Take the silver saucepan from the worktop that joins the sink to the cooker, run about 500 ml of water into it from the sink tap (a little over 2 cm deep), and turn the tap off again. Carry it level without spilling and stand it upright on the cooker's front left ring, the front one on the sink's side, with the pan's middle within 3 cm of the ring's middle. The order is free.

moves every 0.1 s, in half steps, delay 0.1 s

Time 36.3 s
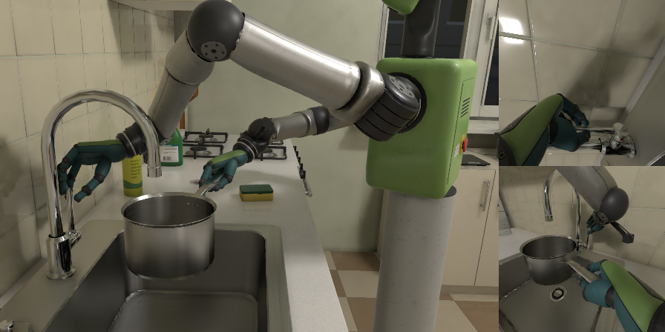C516 R484585484498579439403484481000t526578596i523585627m506540564r490538558l479538555e555556590 L412575456474568432596526489009t515465624i521445626m504436625r487445622l472441610e487495430

Re504510499 Lt500495500r500503499
Re504510499
Re504510499 Lt501493497i499506498m500502499
Re504510499
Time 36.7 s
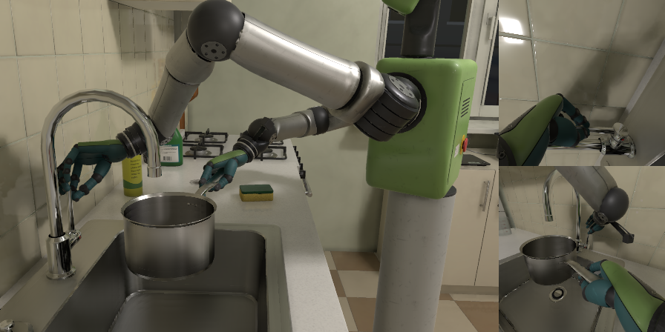C516 R484585484498579439403484481000t526578596i523585627m506540564r490538558l479538555e555556590 L412575456474568432596526489003t515461625i521449626m504436625r487448622l472447610e487495430

Re504510499 Lt501492497i500507497m500504499r501503499l500502500
Re504510499 Lt501491498
Re504510499 Lt501490497i499507497
Re504510499 Lt501489496
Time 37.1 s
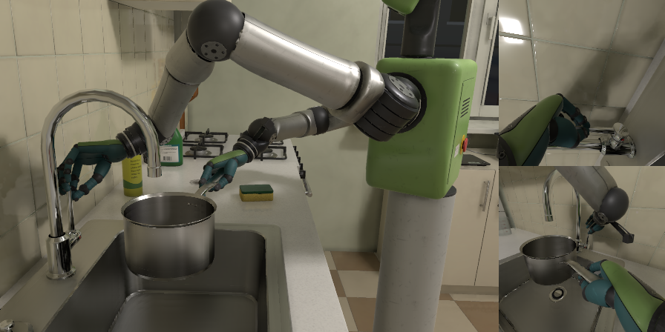C516 R484585484498579439403484481000t526578596i523585627m506540564r490538558l479538555e555556590 L412575456474568432596526489001t515460624i522451625m504437625r487448622l472448610e487495430

Re504510499 Lt501488496i499508497
Re504510499 Lt501487496i499509497m500504499
Re504510499 L508500499t502486495
Re504510499 L521500498t502485494i498509496
Re504510499 L534504500t502484494i498510496m500507498
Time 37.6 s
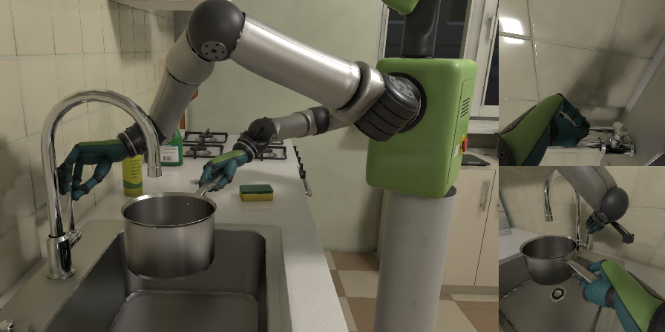C516 R483585484498579439403484481000t526578596i523585627m506540564r490538558l479538555e555556590 L413575456474568432596526489000t514458624i521451625m504435626r487448622l472448610e487495430

Re504510499 L546510497t503484494i498512495m500509497r500502500
Re504510499 L550518496t504484494m500508497
Re504510499 L549524494t504484493i499515494m501509497
Re503510497 L538524494t504485493
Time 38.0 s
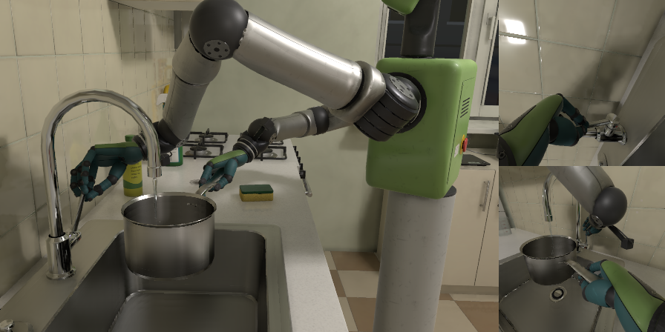C516 R484585484498579439403484481000t526578596i523585627m506540564r490538558l479538555e555556590 L421576456473568432596527489000t513454623i520447626m503434626r487451622l472449610e488494427

Re503510497 L521518494t505484493i500518493
Re503510497 Lt506482492i502516493m501511496
Re503510497 L505510496t507481491i502516493
Re504510499 Lt508480491m501511496
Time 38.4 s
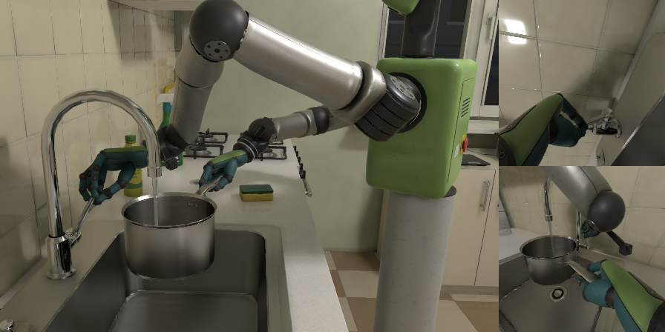C516 R484585484498579439403484481000t526578596i523585627m506540564r490538558l479538555e555556590 L424578456473568432596527489000t509455622i517450625m504433626r487452622l472449610e488495427

Re504510499 Lt508480491
Re504510499
Re504510499
Re504510499
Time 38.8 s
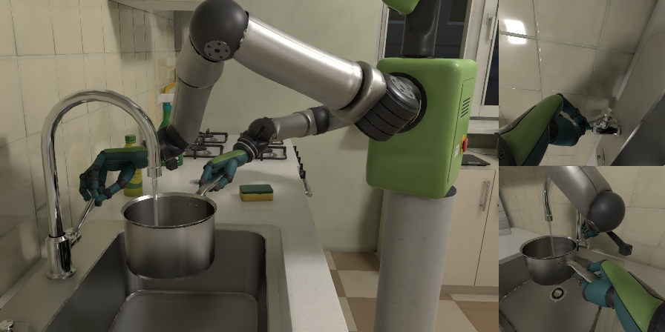C516 R484585484498580439403484481000t526578597i523585627m506540564r490538558l479538555e555556590 L425578456473568432596527489000t511452622i521453625m504433626r487451622l472449610e488495427

Re504510499
Re504510499
Re504510499
Re504510499 L503508497501500497500
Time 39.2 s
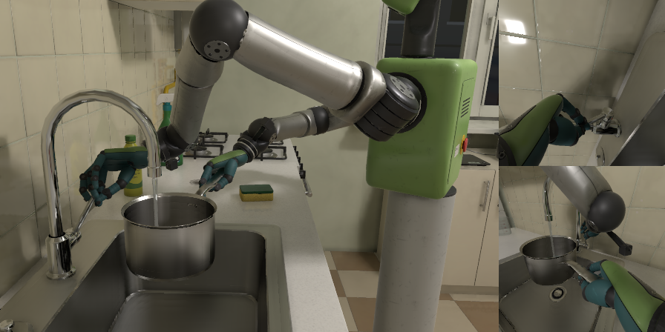C516 R484585484498580439403484481000t526578597i523585627m506540564r490538558l479538555e555556590 L425578456473568432596527489000t511452621i521453624m504433626r487451622l472449610e488495427

Re504510499
Re504510499
Re504510499
Re504510499
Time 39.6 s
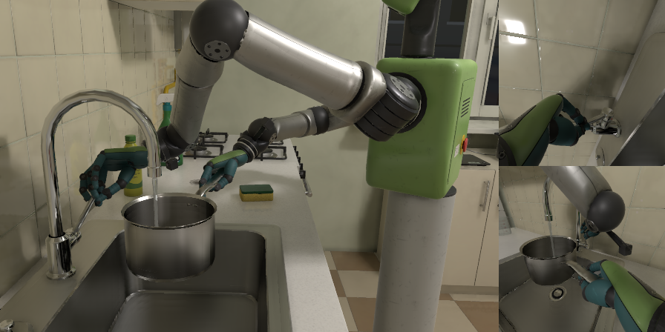C516 R484585484498580440403484481000t526578597i523585627m506540564r490538558l479538555e555556590 L425578456473568432596527489000t511452621i521453624m504433626r487451622l472449610e488495427

Ri498487500e504510499
Re504510499
Re504510499
Re504510499
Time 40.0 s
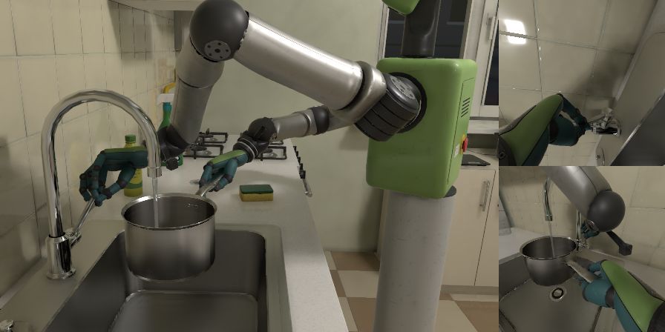C516 R484585484498580440403484481000t526578597i523585627m506540564r490538558l479538555e555556590 L425578456473568432596527489000t511452621i521453624m504433626r487451622l472449610e488495427

Re504510499 Lr500500499
Re504512499
Re504512499
Re504512499
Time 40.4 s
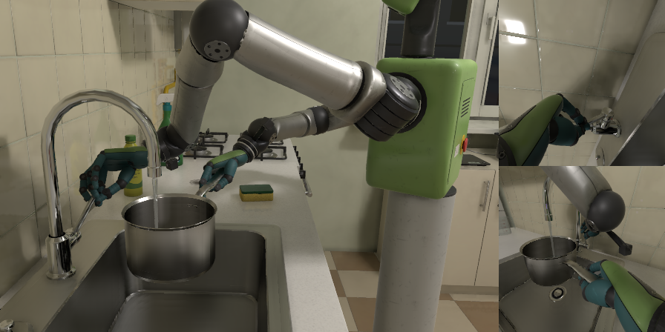C516 R484585484499580440403484481000t526578597i523585627m506540564r490538558l479538555e555556590 L425578456473568432596527489000t511452621i521453624m504433626r487452621l472449610e488495427

Re504512499
Re504512499 Lr500500501
Re504512499
Re504512499
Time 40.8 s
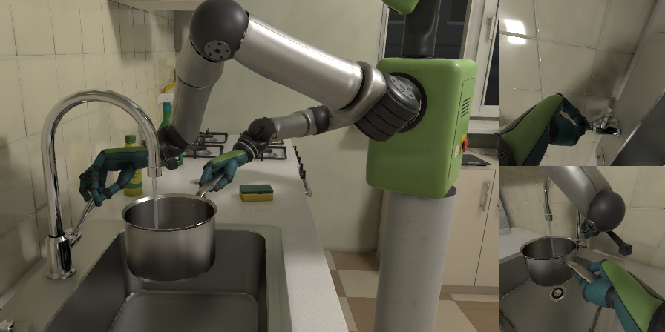C516 R484585484499580440403484481000t526578597i523584627m506540564r490538558l479538555e555556590 L425578456473568432596527489000t511452621i521453624m504433626r487451621l472449610e488495427

Re504512499
Re504512499
Ri499487500e504512499
Re504512499
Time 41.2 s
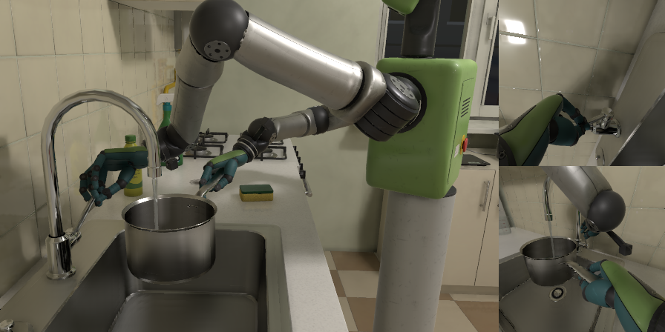C516 R484585484499580440403484481000t526578597i523584627m506540564r490538558l479538555e555556590 L425578456473568432596527489000t511452621i521453624m504433626r487452622l472449610e488495427

Re504512499
Re504512499 Lr501500499
Re504512499
Re504512499
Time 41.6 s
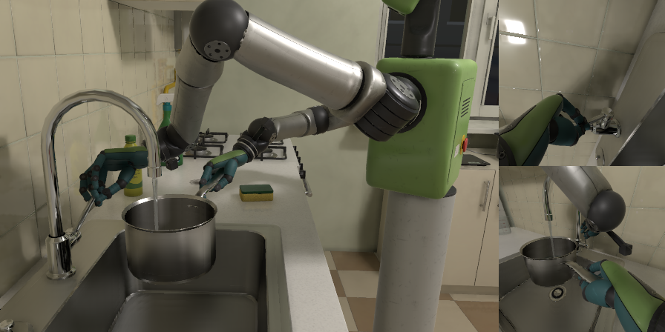C516 R484585484499580440403484481000t526578597i523584627m506540564r490538558l479538555e555556590 L425578456473568432596527489000t511452621i521453624m504433626r488452621l472449610e488495427

Re504512499
Re504512499
Re504512499
Re504512500
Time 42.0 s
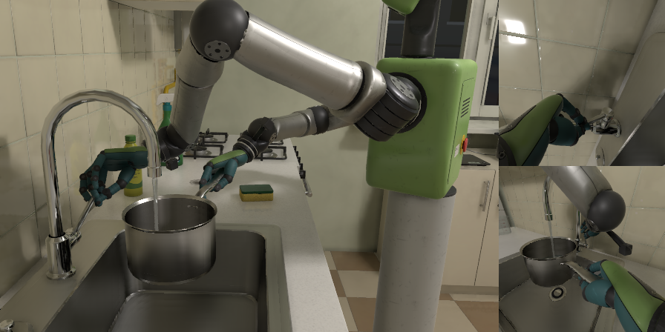C516 R484585484499580440403484481000t526578597i523584627m506540564r490538558l479538555e555556590 L425578456473568432596527489000t511452621i521453624m504433626r488451621l472449610e488495427

Re504512500 L501508497
Ri498487500e504512500
Re504512500 Lm500511497
Ri499486500e504514500
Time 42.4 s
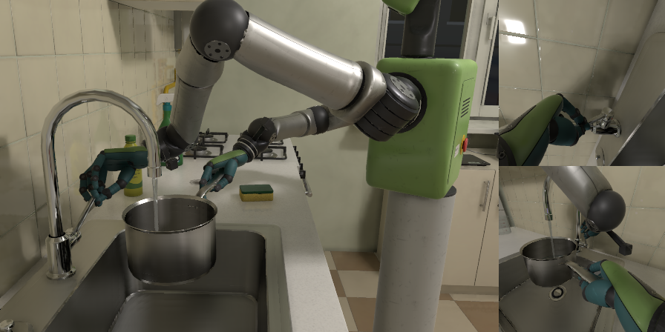C516 R484585484499580440403484481000t526577598i523584627m506540564r490538558l479538555e555556590 L425578456473568432596527489000t511452622i521453624m504433626r488451621l472449610e488495427

Re504514500
Re504514500
Ri498486499e504514500
Re506514500
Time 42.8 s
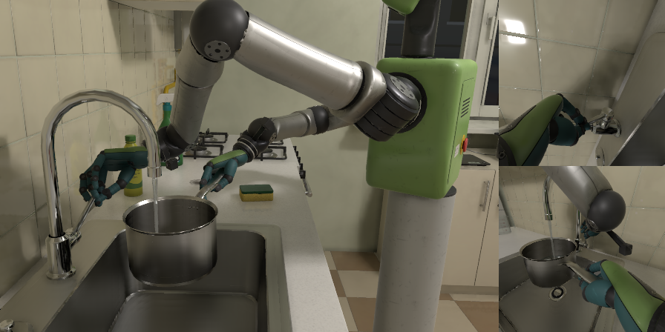C516 R484585484499580440403484481000t525577598i523584627m506540564r490538558l479538555e555556590 L425578456473568432596527489000t511452621i521453624m504433626r488451621l472449610e488495427

Re506514500
Re506514500
Re506514500
Re506514500 Lr500500501
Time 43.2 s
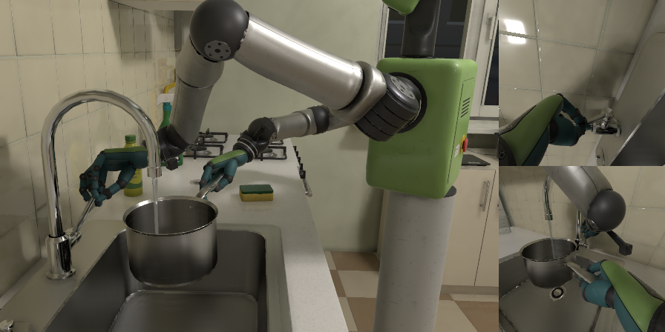C516 R484585484499580440403484481000t525577598i522582627m506540564r490538558l479538555e555556589 L425578456473568432596527489000t511452621i521453624m504433626r488451621l472449610e488495427

Re506514500
Re506514500
Re506514500
Re506514500
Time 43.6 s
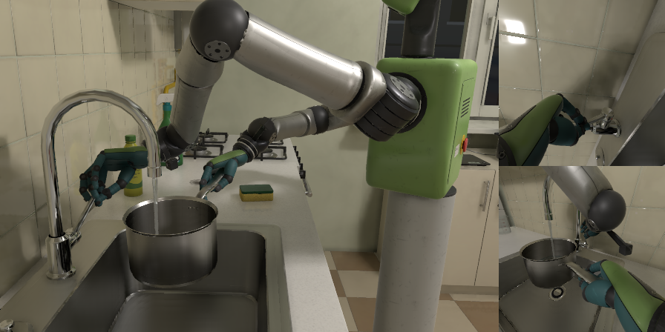C516 R484585484499580440403484481000t525577598i522582627m506540564r490538558l479538555e555556589 L425578456473568432596527489000t511452621i521453624m504433626r488451622l472449610e488495427

Re506514500
Re506514500
Re506514500
Re506514500 Lr500500499
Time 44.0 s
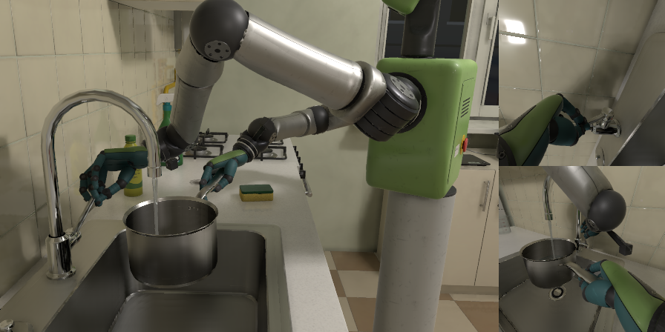C516 R484585484499580440403484481000t525577598i522582627m506540564r490538558l479538555e555556589 L425578456473568432596527489000t511452621i521453624m504433626r488451622l472449610e488495427

Re506514500
Re506514500
Re506514500
Re506514500
